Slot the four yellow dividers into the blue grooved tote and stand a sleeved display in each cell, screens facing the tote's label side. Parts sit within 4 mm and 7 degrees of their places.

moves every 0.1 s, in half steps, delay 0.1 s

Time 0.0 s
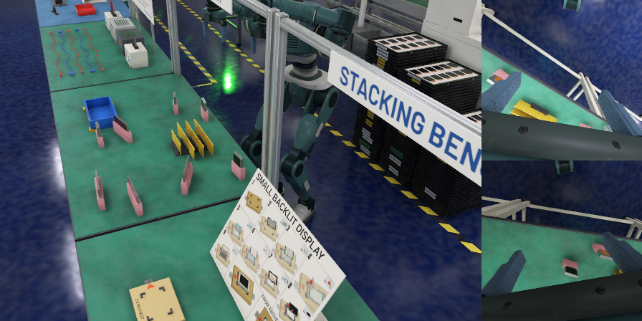C534 R470669755500600500571499430110e451626828 L523666692500600499571500430110e594624669

hold
R502512508
R502530522
R501550536
R503566548
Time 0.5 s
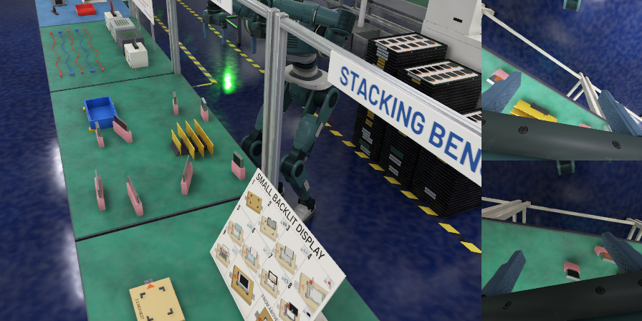C534 R470675760500600500571500430110e450631833 L523666692500600499571500430110e594624669

R505562544
R503546534
R502526518
R501510506
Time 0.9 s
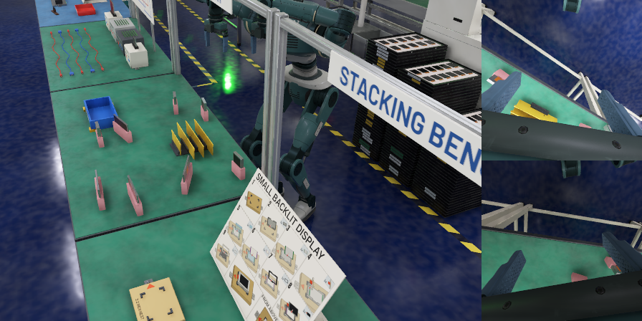C534 R470686767501600500571499430110e449638840 L523666692500600499571500430110e594624669

hold
R500500500
hold
B501501506
B502502521
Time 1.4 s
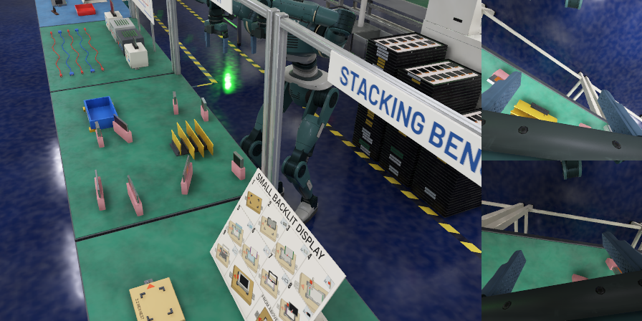C534 R471686767501600500572499430110e449638840 L524666692500600499572500430110e595624669

B504504538
B505505548
B505505546
B504504535
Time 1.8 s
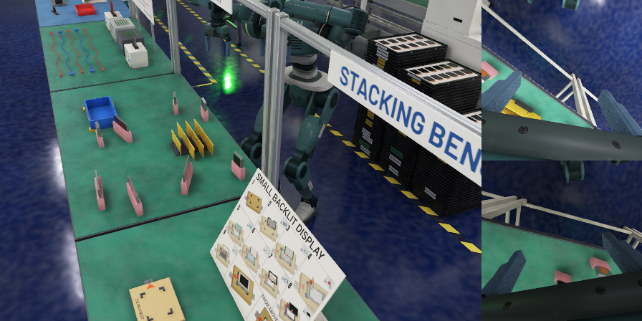C534 R474686751500600500580500440110e443638821 L537666683500600499580500440110e610624671

B502501517
B504497509
B511492517
B521487533
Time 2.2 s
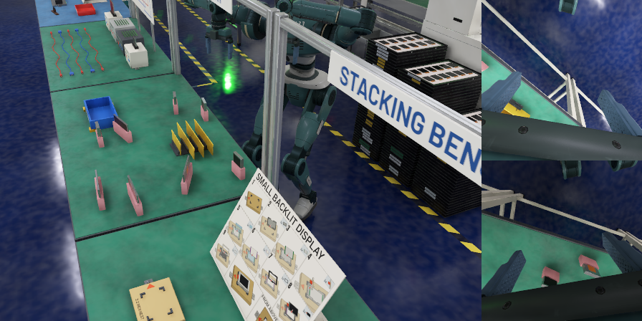C534 R474686745500600500583500444110e439638812 L540666681499600499583500445110e613624671

B529483548
B535479558
B540476565
B542475570
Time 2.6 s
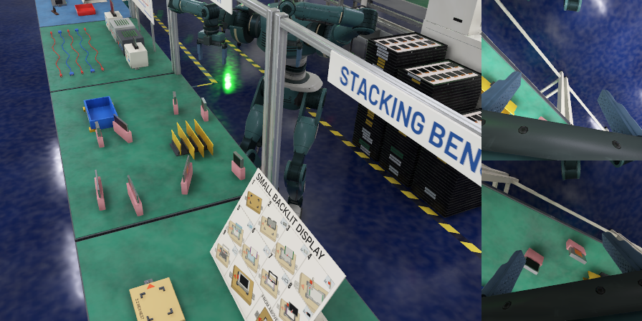C534 R466686721500600500591500460110e420638782 L542666669500600499592500460110e616624673

B542476570
B541476567
B537478561
B532481553
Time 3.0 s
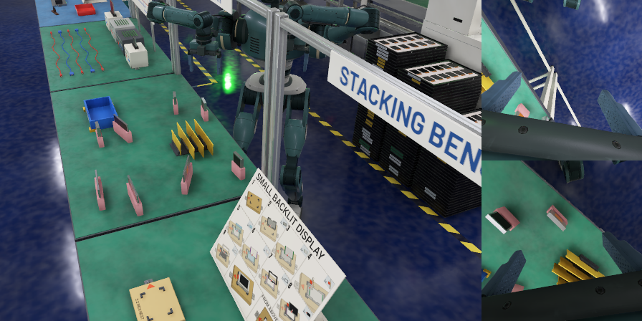C534 R462686691501600500598499479110e405638742 L547666656500600499598500480110e619624676

B525485542
B516490528
B507495514
hold
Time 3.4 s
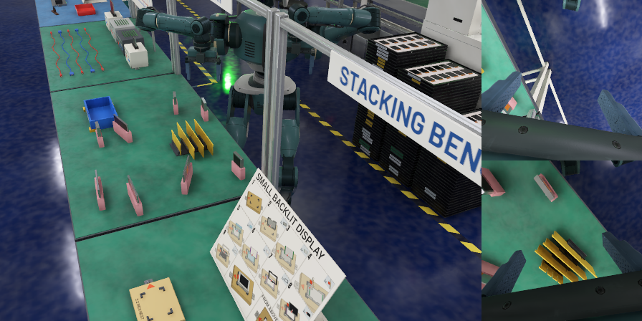C534 R462686678501600500599499489110e401638723 L550666651500600499599500489110e620624677

hold
hold
hold
R496504491500512500460
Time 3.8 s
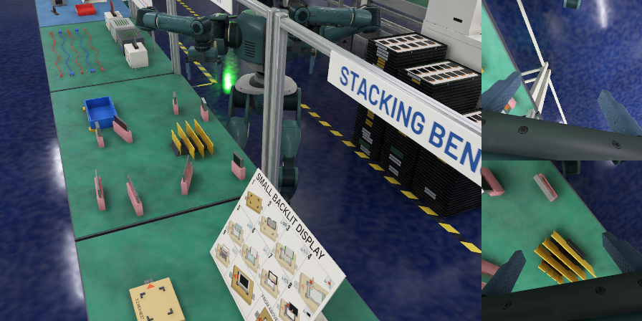C534 R462686679501600500599500488110e401638723 L550666651500600499599500489110e620624677

R490508482500528500460
R484514473500544500460
R480518463500558500460
R479520457500564500460e506498489
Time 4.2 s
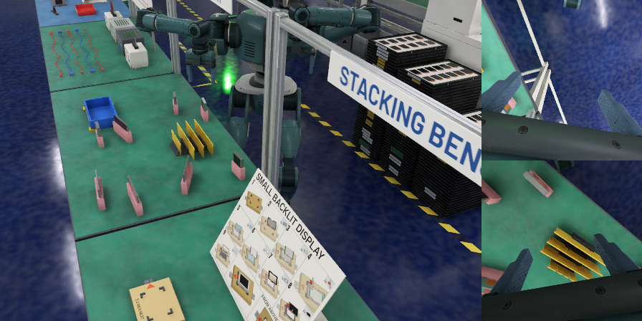C534 R459689672500600500591500458080e401639721 L550666651500600499599500489110e620624677

R479518455500566500460e506496489
R479518457500566500465e506498487
R479520457500566500500e505500485
R477520458500566500500e507500484
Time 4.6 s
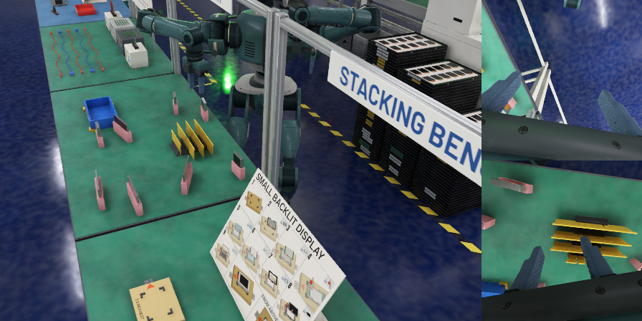C534 R454693663501600501558500418044e402638718 L550666651500600499599500489110e620624677

R479518457500564500500e507500484
R477518458500566500500e509500482
R477520458500566502500e510500480
R479520455498566502500e510500480
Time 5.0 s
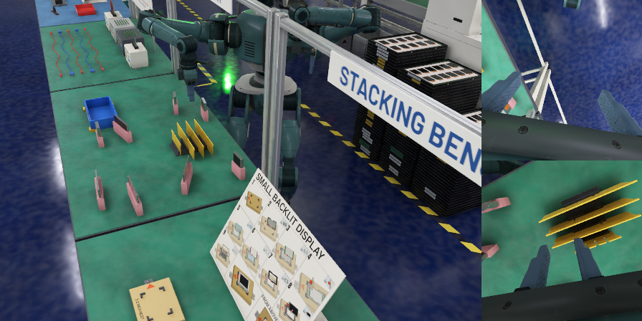C534 R449697653500600501511501401036e405638714 L550666651500600499599500489110e620624677

R479518455498564500500e510500480
R477520458500566500500e510502480
R477522458500566500500e514502477
R479520455498566500500
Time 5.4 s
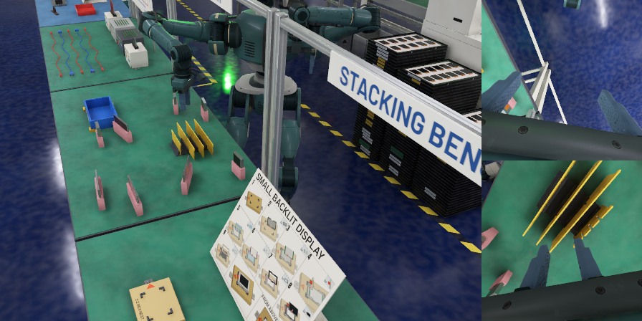C534 R444702643501600501461501408036e407638709 L550666651500600499599500489110e620624677

R479522457500564502500
R477530458500566502500
R479538457500564500500
R480548463498558500500
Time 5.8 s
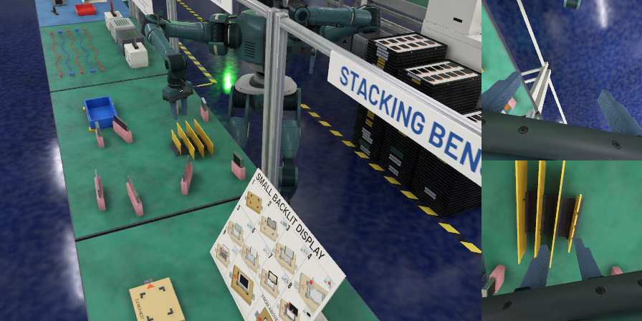C534 R440708633500600501421501438036e411641702 L550666651500600499599500489110e620624677

R484554471498548500500
R490552482500530500500e512514479
R496542491500514500500
R499522496
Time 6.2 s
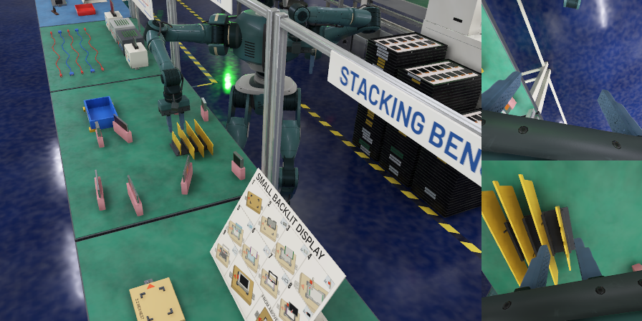C534 R438719629501600500408501460036e414644698 L550666651500600499599500489110e620624677

hold
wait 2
R500500500
R498502502500500500493
R497516507
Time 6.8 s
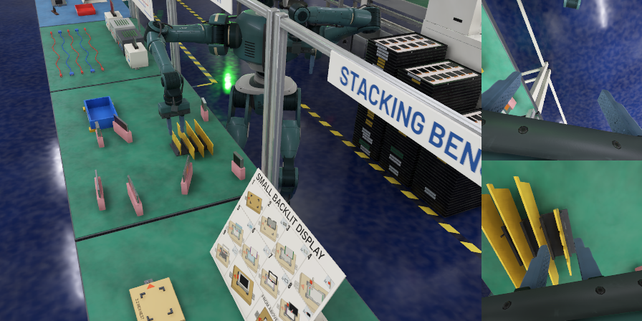C534 R437720629500600500408500460033e413645698 L550666651500600499599500489110e620624677

R496530509498500502483
R494538509
R496538509
R497534507
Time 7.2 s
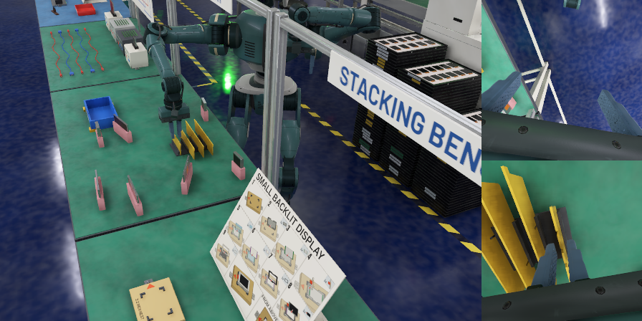C534 R436728631499600499408499460016e412647698 L550666651500600499599500489110e620624677

R499526504
R500514502
hold
R500500500
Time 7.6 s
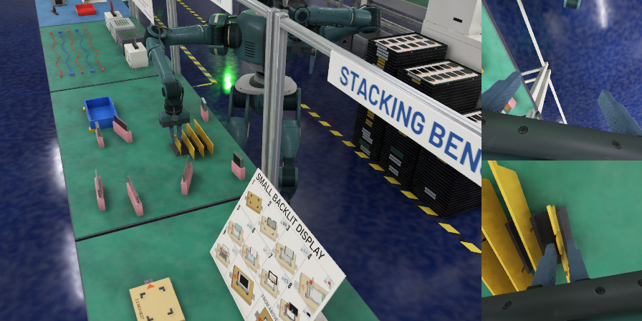C534 R436731631499600499408499460016e412649698 L550666651500600499599500489110e620624677

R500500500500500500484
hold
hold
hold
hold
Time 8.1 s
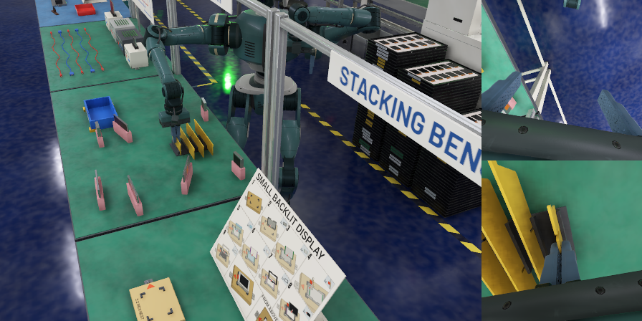C534 R436732631499600499408499460002e412649698 L550666651500600499599500489110e620624677

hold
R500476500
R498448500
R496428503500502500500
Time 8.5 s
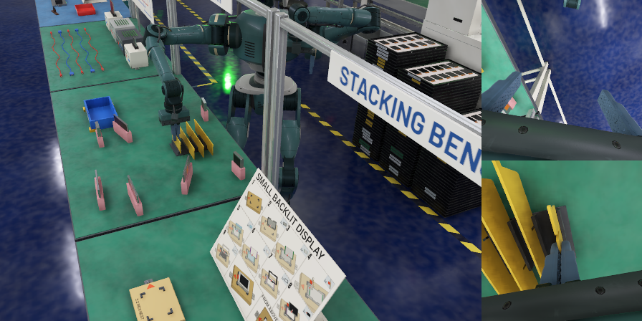C534 R436726631499600499408499460002e411647700 L550666651500600499599500489110e620624677

R489420508500504500500
R469426520500514500500
R448438535500526500500
R428462549502538500500
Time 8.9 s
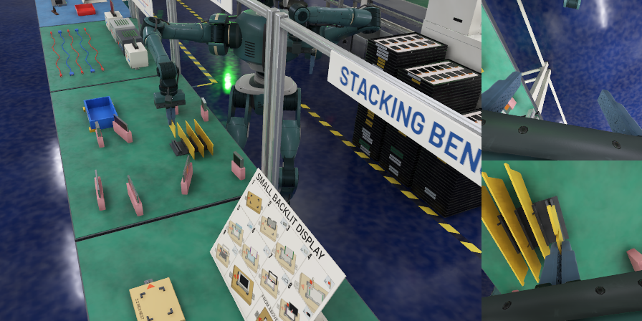C534 R429710636499600499404499470002e407642708 L550666651500600499599500489110e620624677

R412482560502546500500
R407494565500548500500
R405498566500548500500e462536577
R403500566502548500500e468542578
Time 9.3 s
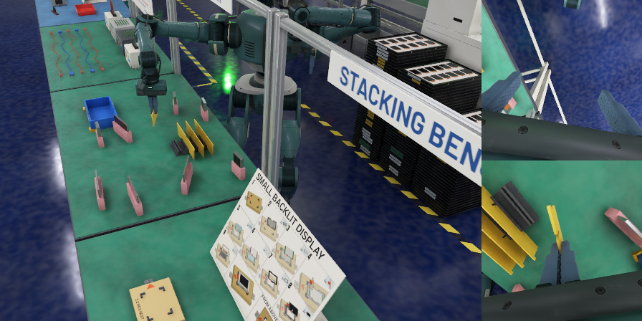C534 R409707650500600499400500506002e398647725 L550666651500600499599500489110e620624677

R401502567502550500500
R401502567500550502500
R403500566500550502500
R403500566502550500500
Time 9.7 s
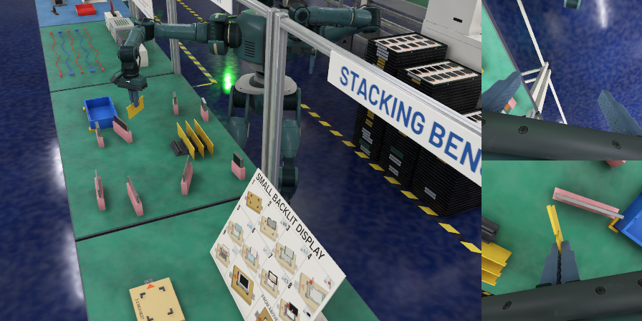C534 R387707665500600499410500544002e393654741 L550666651500600499599500489110e620624677

R403500564502548500500
R403500564500548502500
R405502566500550502500
R405504566502550500500
